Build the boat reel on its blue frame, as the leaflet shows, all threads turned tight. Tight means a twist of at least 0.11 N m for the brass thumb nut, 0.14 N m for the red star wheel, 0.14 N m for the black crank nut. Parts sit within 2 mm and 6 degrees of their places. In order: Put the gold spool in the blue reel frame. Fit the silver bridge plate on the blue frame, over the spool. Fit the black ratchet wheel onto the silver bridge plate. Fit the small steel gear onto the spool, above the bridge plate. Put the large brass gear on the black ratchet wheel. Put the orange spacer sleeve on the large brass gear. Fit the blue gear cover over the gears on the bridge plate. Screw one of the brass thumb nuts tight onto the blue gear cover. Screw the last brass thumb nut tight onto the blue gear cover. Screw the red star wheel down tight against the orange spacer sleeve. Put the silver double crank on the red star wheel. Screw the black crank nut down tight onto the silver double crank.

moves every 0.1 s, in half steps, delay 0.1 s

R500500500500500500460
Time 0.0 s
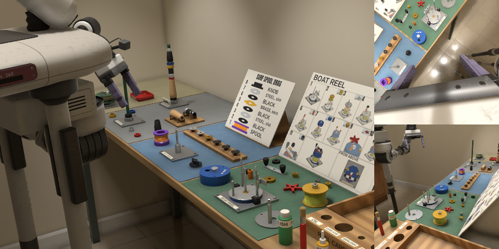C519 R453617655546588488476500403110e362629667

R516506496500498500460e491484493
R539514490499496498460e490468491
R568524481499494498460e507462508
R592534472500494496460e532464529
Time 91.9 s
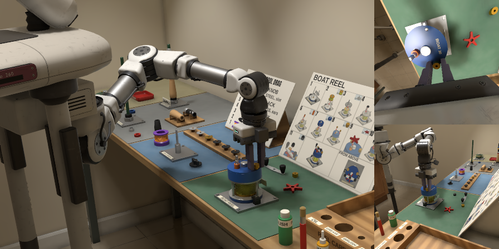C519 R537664626499600499590501543022e464596677

hold
hold
hold
R500500500500524500500
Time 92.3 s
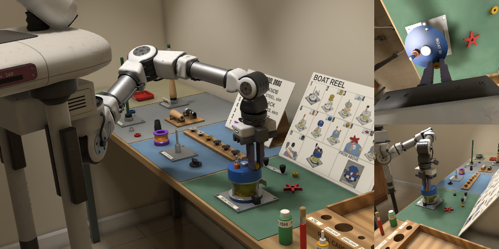C519 R537664626499600499590501543016e464596677

R500500500500566500500
R500500500500602500500
R500500500498616501500
R500500500498618501500e504538511
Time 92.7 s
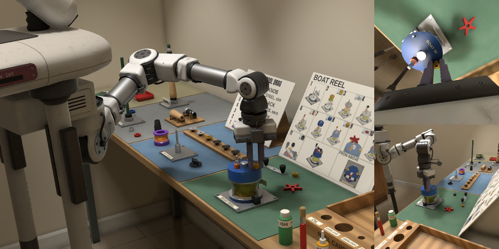C519 R537664626499600500600501496016e464599678

R500502500498618501500
R498502501498618501500
R498502501498618501500
R498502501499620503500
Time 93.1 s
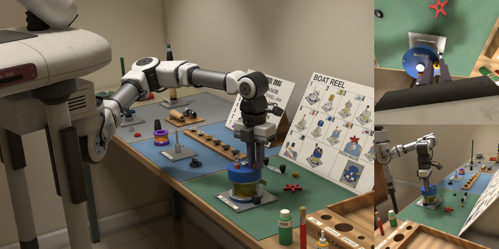C519 R537664626500600499558500418016e465606680

R498502501499620503500e506532504
R498502501499618503500
R498502501499618503500
R498502501498618501500
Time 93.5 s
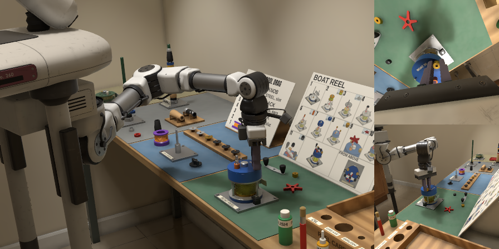C519 R537664626499600500480499402016e466612681

R498502501498618501500
R498502501498618501500
R498502501499618503500e505528502
R498502501499618503500
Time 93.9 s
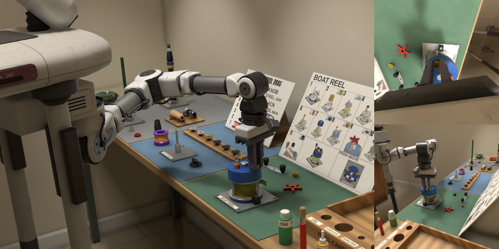C519 R537664626500600499415499447016e467616681

R498502501499618503500
R498502501499620503500
R499502503499620503500e499486498
R499502503499618503500
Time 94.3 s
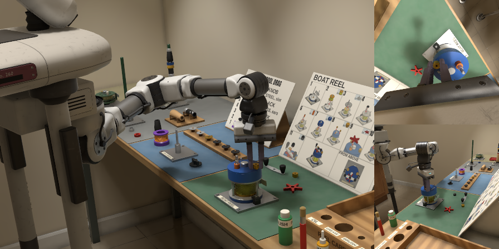C519 R537664626499600499403500525016e467618681

R499502503499618503500
R499502503499618503500
R501502502499618503500
R501502502498618501500e499486498
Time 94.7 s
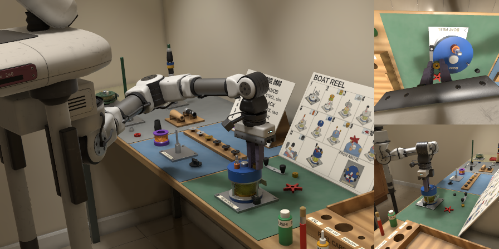C519 R537664626499600499443500582016e467619681

R501502502498618501500
R501502502500618500500
R500502500500618500500
R500502500500594500500
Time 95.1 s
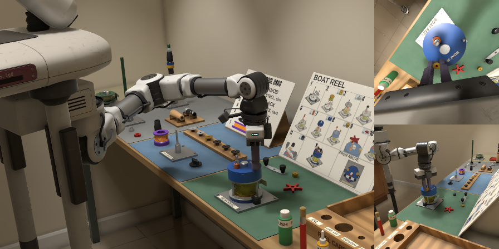C519 R536664626499600499520501598016e467618681

R500502500500552500500
hold
hold
hold
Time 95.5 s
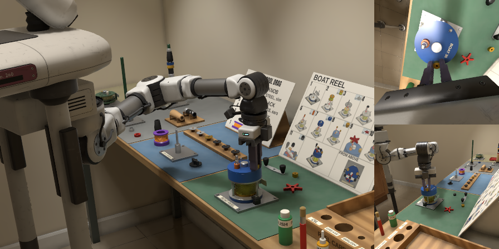C519 R537664626499600500551501586016e468619681

R500502500500500500510
R500502500500500500506
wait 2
R500500500500476500500
R500498500500434500500
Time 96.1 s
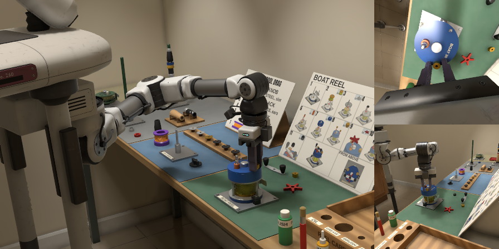C519 R537664626499600500551501586026e468619681

R500498500500400500500
R500500500502388499500
R500500500502386499500
R500500500502386499500
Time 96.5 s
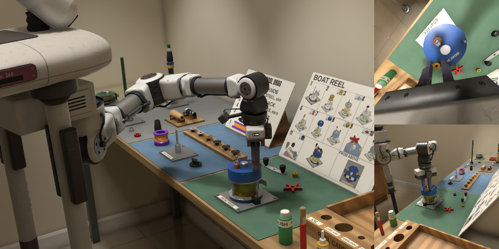C519 R536664626499600500496500600022e467617681

R500500500500386500500
R500500500500386500500
R500500500502386499500
R500500500502386499500
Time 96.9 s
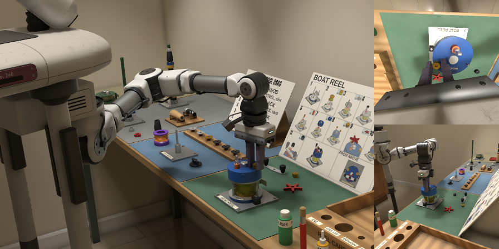C519 R536664626498600499427499568022e466613681

R500500500502386499500
R500498500502386499500
R500500500502386499500
R500500500502386499500
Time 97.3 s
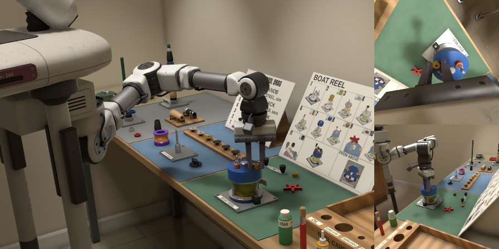C519 R537664626498600500401498487022e465607680

R500500500501386497500
R500498500501386497500
R500500500500386500500
R500500500500386500500
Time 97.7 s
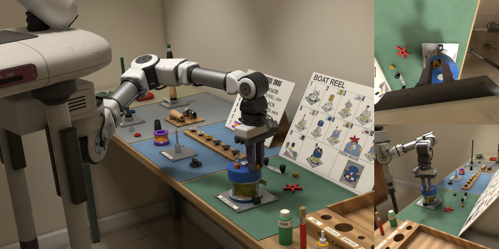C519 R536664626499600500431499427022e465602679

R500500500502386499500e499488496
R500500500502386499500e500498500
R500500500502386499500
R500500500502386499500e501504502
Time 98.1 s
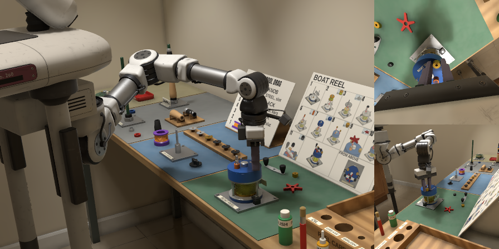C519 R536664626499600499503499400022e464599678

R500500500502386499500
R500500500500386500500e499498498
R501500502502386499500e502502499
R500498500502386499500
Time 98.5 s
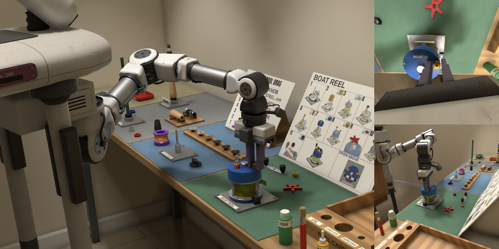C519 R537664626499600499572500431022e464598678

R500500500502386499500e499492498
R500500500502386499500e501506502
R500500500502408499500
R500500500500450500500
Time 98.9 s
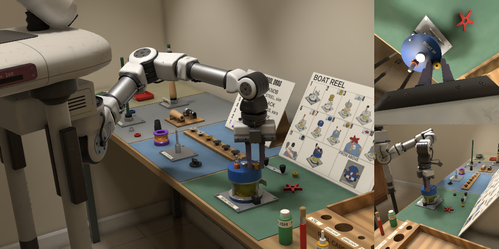C519 R536664626499600500599501511022e464599678

R500500500
hold
R500500500500500500478
R500500500
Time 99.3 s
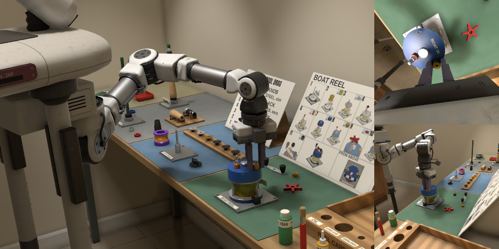C519 R537664626499600499597501524022e464599678

hold
hold
hold
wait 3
R500500500500546500500
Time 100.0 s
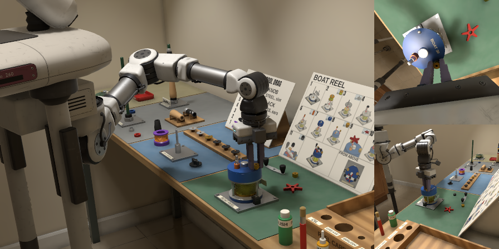C519 R537664626499600499597501524016e464598678

R500500500498590501500e505532509
R500500500498616501500
R500500500498618501500
R500500500498620501500
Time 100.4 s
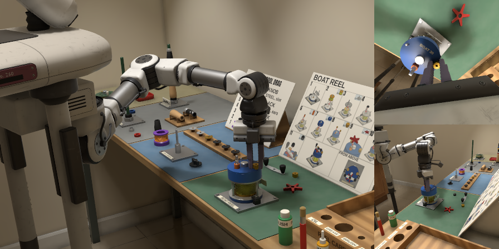C519 R537664626499600500590500457016e465604680

R498500501498620501500
R498500501498618501500e506532504
R497500499499618503500
R497500499499618503500
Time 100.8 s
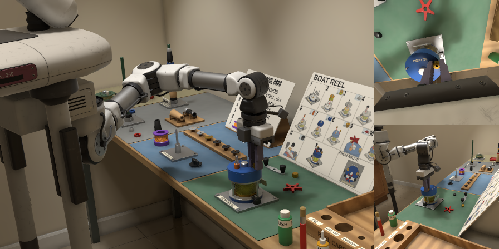C519 R537664626499600500530500405016e466610681

R498500501498618501500
R498500501498618501500
R498500501498620501500
R498500501499620503500e505528502
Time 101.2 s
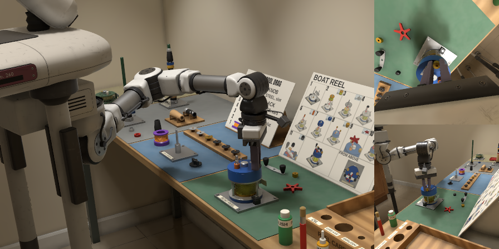C519 R537664626500600499461499408016e466613681

R498500501499620503500
R498500501499618503500
R498500501499618503500
R498500501499618503500
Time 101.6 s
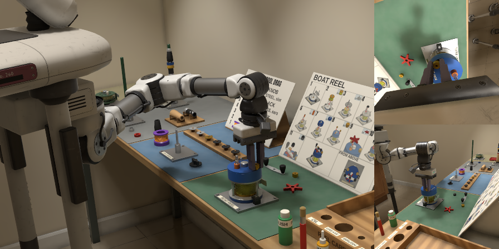C519 R537664626499600500403499475016e467618681

R498500501499618503500e499486498
R498500501499620503500
R498500501499620503500
R498502501499618503500
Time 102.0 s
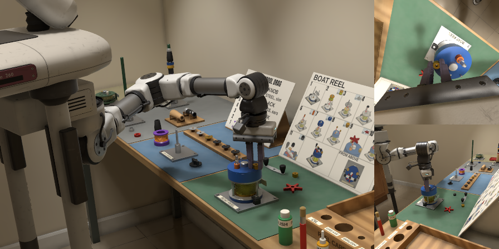C519 R537664626499600500411500545016e467617681

R500502500499618503500
R500500500499618503500e499482498
R500500500499616503500
R500502500498596501500
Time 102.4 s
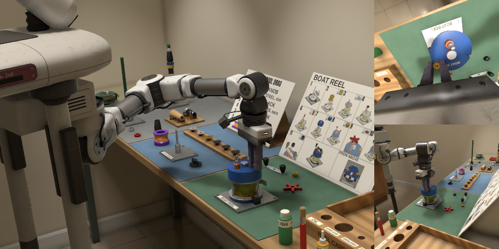C519 R537664626499600500470500596016e467618681

R500502500498574501500
R500502500500548500500
R500500500500532500500
R500500500500520500500
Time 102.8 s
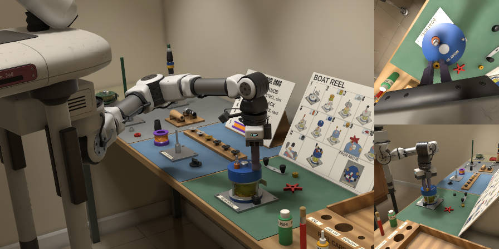C519 R537664626499600500516500599016e467618681

hold
R500500500500504500500
hold
R500500500500502500500
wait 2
R500500500500514500500
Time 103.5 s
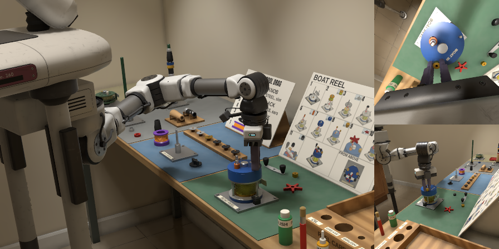C519 R537664626499600500523501597016e467619681

R500500500500526500500
R500500500500524500500
R500500500500514500500
R500500500500506500500
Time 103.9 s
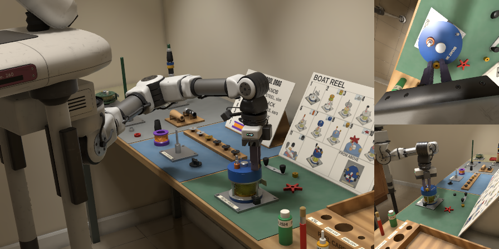C519 R537664626499600500534501594016e468619681

hold
hold
R500500500500502500510
R500500500500502500506
hold
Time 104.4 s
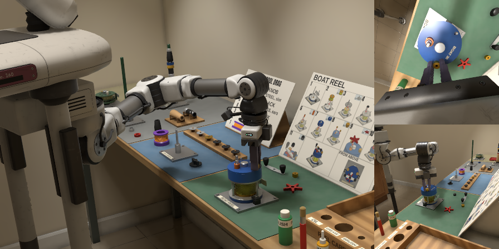C519 R537664626499600500536501593016e468619681

hold
hold
hold
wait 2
R500480500500498500513
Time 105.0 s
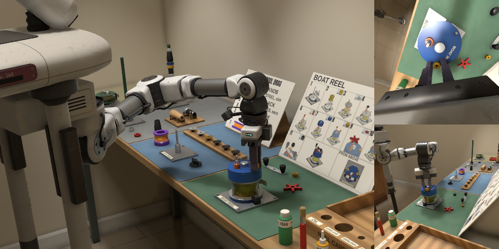C519 R537664626499600500537501593022e468619681

R501460502500494500500
R510458511500480500500
R521476522500468500500
R526494531500460500500
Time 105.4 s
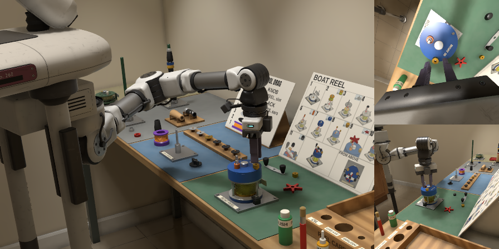C519 R538657628499600499525501597035e468615681

R527504533500460500500
R527510533500460500500
R529514532502460499500
R529516532502458499500
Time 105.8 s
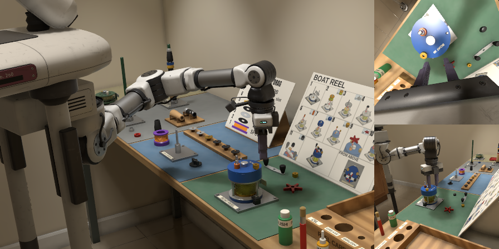C519 R543658633499600499501501600035e468615680

R529516532502458499500
R527516533500460500500
R526518531500460500500
R526520531499460498500
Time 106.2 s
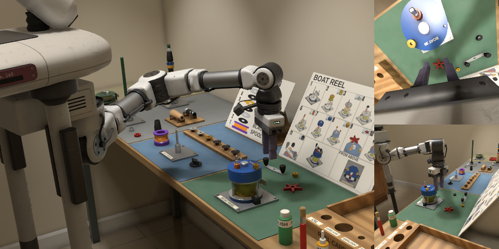C519 R549662640499600499473500596035e470615680

R528518530501460497500
R526520531502460499500
R526520529502460499500
R526522529500458500500
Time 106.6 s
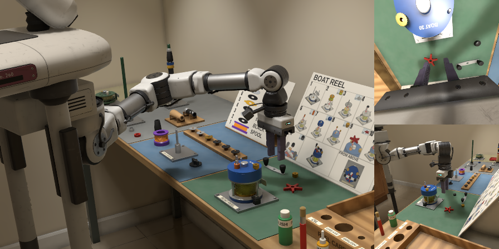C519 R555666647499600499444500583035e472617679

R526520529500458500500
R526522531500460500500
R526522531502460499500
R526524529502460499500
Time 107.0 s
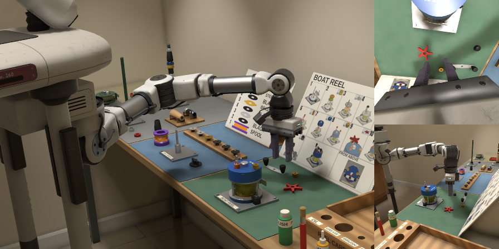C519 R560670653499600499423500564035e474619677

R525524527502460499500
R525524527500460500500
R524524530500460500500
R523526528502460499500
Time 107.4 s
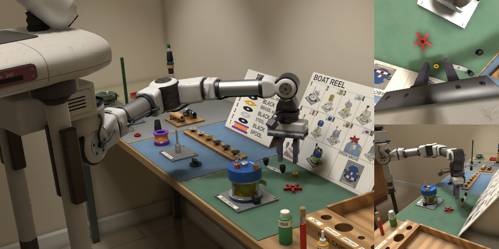C519 R565675657499600499410499543035e477620676

R523526528502460499500
R522528526501460497500
R519530523499462498500
R512532515500470500500
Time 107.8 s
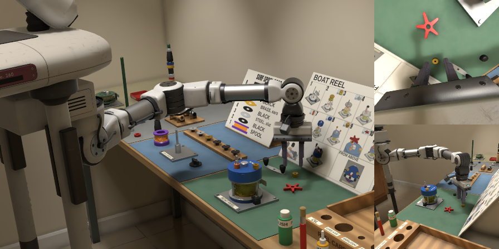C519 R570681663499600499401500514035e480623673

R507528508500482500500
R503518503502492499500
R503508501
hold
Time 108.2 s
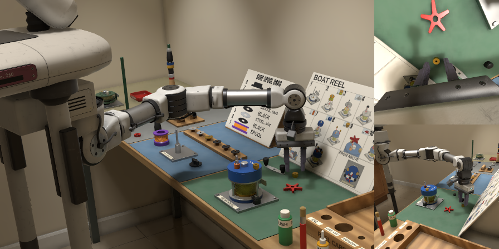C519 R571685664499600499400499505035e481625673

hold
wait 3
R499510498
R499520498
R499526498
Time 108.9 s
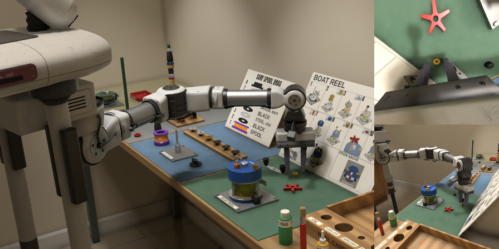C519 R571686664499600500400499505035e481626673

R500522500
R500514500
hold
hold
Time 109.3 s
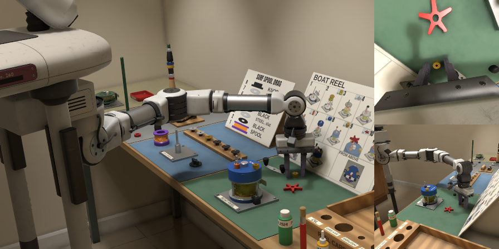C519 R571690664499600500400499505035e481628673

R499500498500500500465
hold
R500500500
hold
hold
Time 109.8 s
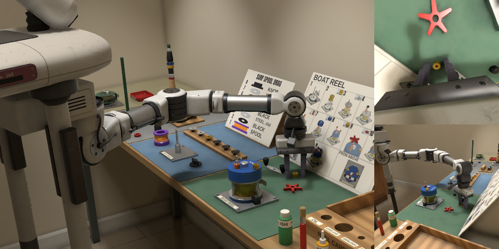C519 R571690664499600500400499505032e481628673

hold
hold
hold
R497486499500494500500
R492472496500486500500
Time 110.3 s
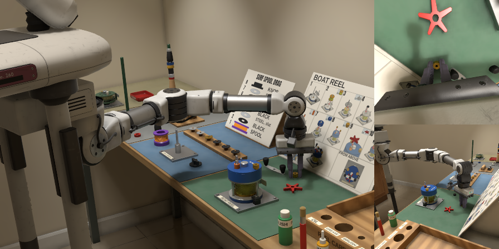C519 R570689664499600500400499504016e481627673

R485462493499476498500
R476462487500468500500
R469464486500462500500
R466466483500460500500
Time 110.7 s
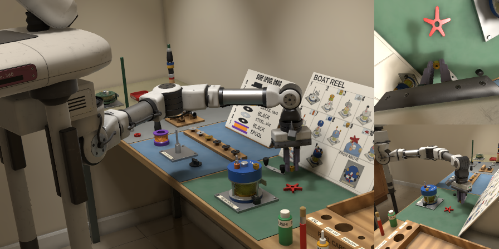C519 R567683662500600499401500487016e478624675

R464468483500460500500
R465470481500460500500
R465470481500460500500
R464470483500462500500
